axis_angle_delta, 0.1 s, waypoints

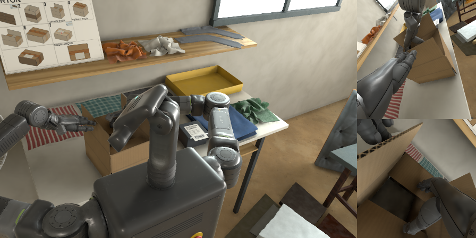R 529 -110 970, 0 0 -100, 99 12 0, 96, tips 15 -9 123, 21 106 124, 4 106 125, -12 107 122, -28 104 102. L 462 94 1049, 4 -8 -100, -42 90 -9, 28, tips 55 -104 74, 27 -143 96, 5 -150 106, -18 -145 97, -40 -123 85. Base. Camera -401 267 1805, 65 -47 -60, -52 -85 10

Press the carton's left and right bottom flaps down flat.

right position: 0.0 0.0 -0.2; rotation: 0.01 -0.11 0.99 1.0; thumb: 0.0 0.0 0.0; index: 0.0 0.0 0.0; middle: 0.0 0.0 -0.1; ring: 0.0 0.0 0.0; little: 0.0 0.0 0.0
left position: 0.1 -1.0 0.1; rotation: -0.57 -0.82 0.03 0.4; gripper: 2.9; thumb: 0.0 0.0 0.0; index: 0.1 0.0 0.0; middle: 0.0 -0.3 -0.4; ring: 0.0 0.1 0.1; little: 0.0 0.0 0.0
base: 0.0 0.0 0.0
